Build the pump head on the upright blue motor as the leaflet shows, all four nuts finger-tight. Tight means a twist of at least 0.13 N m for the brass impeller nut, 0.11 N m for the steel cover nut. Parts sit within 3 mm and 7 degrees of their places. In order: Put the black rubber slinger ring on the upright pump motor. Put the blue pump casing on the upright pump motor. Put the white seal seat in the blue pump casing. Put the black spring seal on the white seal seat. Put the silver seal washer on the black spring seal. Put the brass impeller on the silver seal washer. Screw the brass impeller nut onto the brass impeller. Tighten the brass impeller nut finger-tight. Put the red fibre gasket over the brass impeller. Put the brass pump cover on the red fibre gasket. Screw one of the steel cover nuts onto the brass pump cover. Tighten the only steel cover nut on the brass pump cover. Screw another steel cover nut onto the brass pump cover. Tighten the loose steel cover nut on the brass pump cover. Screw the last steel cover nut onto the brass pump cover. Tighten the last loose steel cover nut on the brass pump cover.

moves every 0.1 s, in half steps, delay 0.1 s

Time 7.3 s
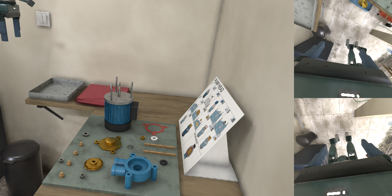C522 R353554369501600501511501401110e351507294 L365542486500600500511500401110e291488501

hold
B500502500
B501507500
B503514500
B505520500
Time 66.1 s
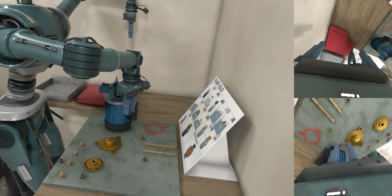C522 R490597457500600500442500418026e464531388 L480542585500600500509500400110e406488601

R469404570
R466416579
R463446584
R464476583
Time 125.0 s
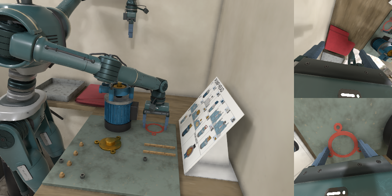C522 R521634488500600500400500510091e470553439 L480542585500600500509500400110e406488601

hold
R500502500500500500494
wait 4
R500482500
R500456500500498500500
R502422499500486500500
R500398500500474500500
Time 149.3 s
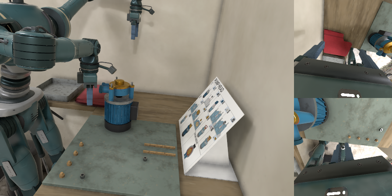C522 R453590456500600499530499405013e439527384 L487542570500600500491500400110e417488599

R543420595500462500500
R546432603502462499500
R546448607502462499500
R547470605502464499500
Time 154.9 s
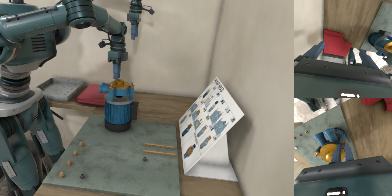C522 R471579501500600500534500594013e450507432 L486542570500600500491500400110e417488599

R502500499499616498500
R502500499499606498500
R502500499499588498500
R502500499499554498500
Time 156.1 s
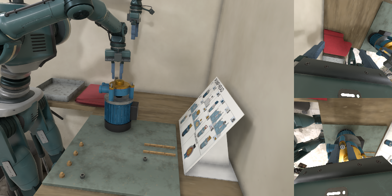C522 R472579501500600499599500517023e447501435 L487542570500600500491500400110e417488599

R500500500501432502500
R498500501500398503500
R500500500500388500500
R500500500500386500500
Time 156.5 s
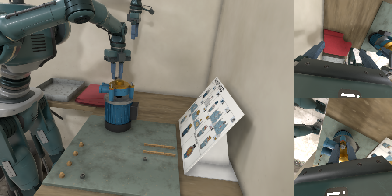C522 R472579501500600499577500564023e449504433 L487542570500600500491500400110e417488599

R499500498500388500500
R498500501501386502500
R498500501500388503500
R500500500500388500500
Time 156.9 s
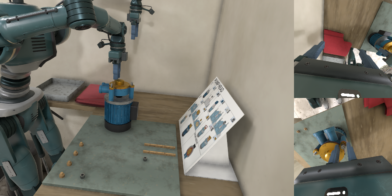C522 R472579501501600500506500600023e450509431 L487542570500600500491500400110e417488599

R500502500500386500500
R500500500501386502500e505514496
R500500500500388503500
R500500500500386500500
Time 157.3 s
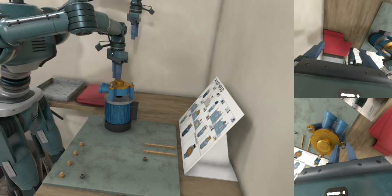C522 R472579501500600501432500573023e452513429 L487542570500600500491500400110e417488599

R500502500500386500500
R500500500500386500500
R500500500501386502500
R500500500500386503500
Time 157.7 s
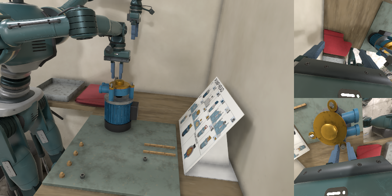C522 R472579501500600501400500499023e452516429 L487542570500600500491500400110e417488599

R500500500498388501500
R498500501500386500500
R500500500500386500500
R500500500500386500500
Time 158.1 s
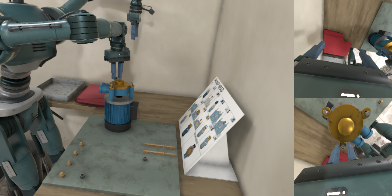C522 R472579501500600500432500426023e453519429 L487542570500600500491500400110e417488599

R500502500500386500500
R500500500501388502500
R500500500500388503500
R500500500498392501500
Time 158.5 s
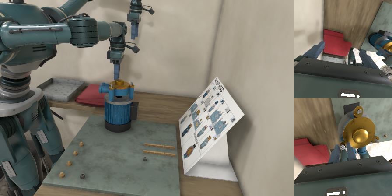C522 R472579501500600500507500400023e453522428 L487542570500600500491500400110e417488599

R498500501500400500500e501502504
R500500500500428500486
R500500500500466500500
hold
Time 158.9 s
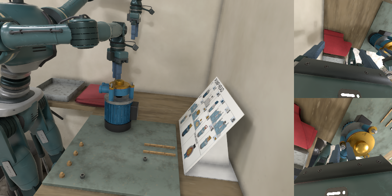C522 R472579501500600499563500422016e453523428 L487542570500600500491500400110e417488599

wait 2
R500500500500500500494
R500500500500524500500
R500500500500568500500
R500500500500602500500
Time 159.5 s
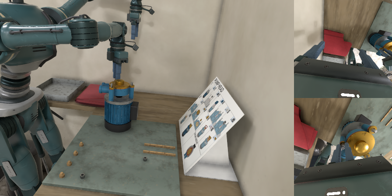C522 R472579501500600500559500420013e454523428 L487542570500600500491500400110e417488599

R500500500499612498500
R500500500499614498500
R502500499499614498500
R502500499499614498500e497484500
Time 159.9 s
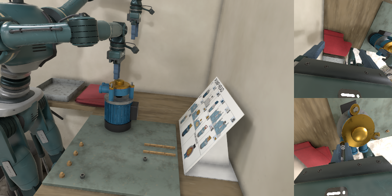C522 R471579501499600500477500403013e453521429 L487542570500600500491500400110e417488599

R502500499499614498500
R502500499499614498500
R502500499499612498500
R502500499499614498500
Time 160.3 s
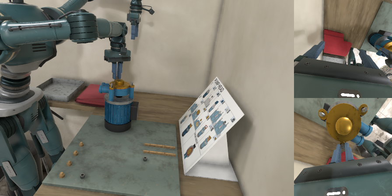C522 R472579501499600501413499451013e453519429 L487542570500600500491500400110e417488599

R500500497499614498500
R500500497499612498500e495476504
R500500497499614498500
R500500497497614500500
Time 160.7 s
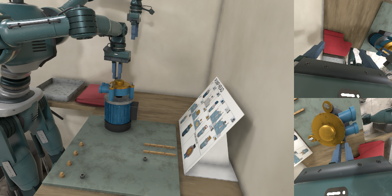C522 R472579501500600501404499529013e452516429 L487542570500600500491500400110e417488599

R500500497497614500500
R499500498499614498500
R499500498499614498500
R499500498497614500500
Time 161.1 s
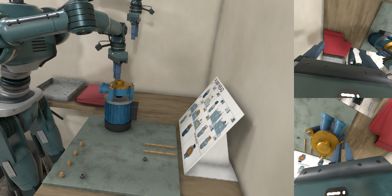C522 R472579501500600501457499590013e451512429 L487542570500600500491500400110e417488599

R499500498497612500500
R499500498499612498500
R499500498499614498500
R499500498500614500500
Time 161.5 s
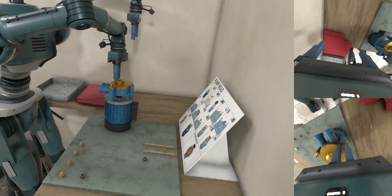C522 R472579501500600501536499593013e450508431 L487542570500600500491500400110e417488599

R500500500500614500500
R502500499500608500500
R502500499500598500500
R502498499499570498500
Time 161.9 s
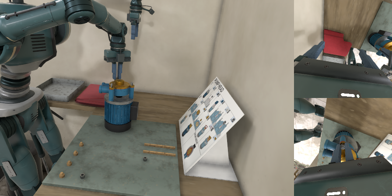C522 R471580501500600501592500540013e449504432 L486542570500600500491500400110e417488599

R502498499499536498500
hold
hold
R502498499500498500510
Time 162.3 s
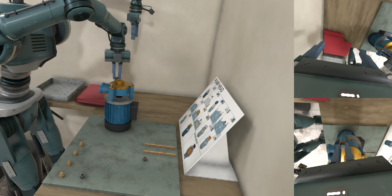C522 R471580501500600500599500517013e448502433 L487542570500600500491500400110e417488599

hold
hold
hold
R498502501500494500500
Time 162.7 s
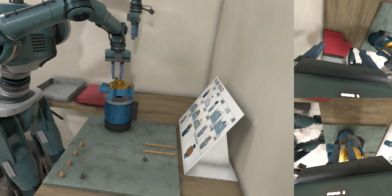C522 R472579501500600500599500517023e448502433 L487542570500600500491500400110e417488599

R498502501500456500500
R500500500500412500500
R500500500498390501500
R500500500498388501500e506516495
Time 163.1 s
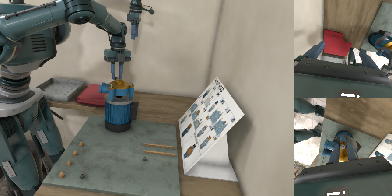C522 R472579501500600500583500556023e449504432 L487542570500600500491500400110e417488599

R498502501500386500500
R500500500501386502500
R500500500501388502500
R500500500500388500500
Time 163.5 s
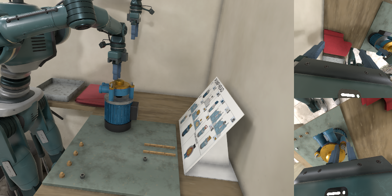C522 R472579501500600500516500599023e450508431 L487542570500600500491500400110e417488599

R498500501500386500500
R500500500500386500500
R500500500501386502500
R500500500500386500500
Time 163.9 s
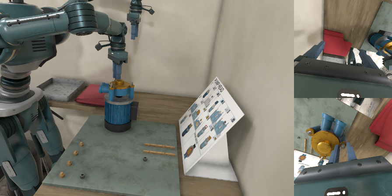C522 R472579501500600500439500579023e452513430 L486542570500600500491500400110e417488599

R500502500500388500500
R500500500500386500500
R500500500500386503500
R500500500498386501500
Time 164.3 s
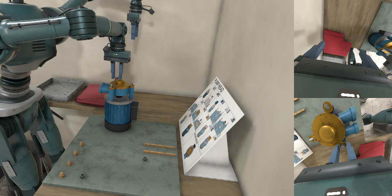C522 R472579501500600500400500510023e453516429 L487542570500600500491500400110e417488599

R498500501500386500500
R500500500501386502500
R500500500501388502500e500504497
R500500500500386500500
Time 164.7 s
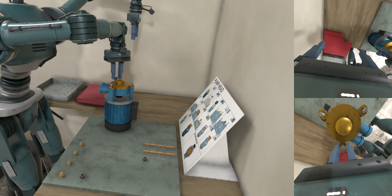C522 R472579501500600500425500434023e453520429 L487542570500600500491500400110e417488599

R500500500500386500500
R500500500500388503500
R500502500498388501500
R500500500500388500500
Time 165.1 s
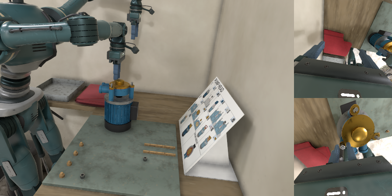C522 R472579501499600500497500400023e453521428 L487542570500600500491500400110e417488599

R500500500501396502500
R500500500501412502486
R500500500500448500500
R500500500500480500500
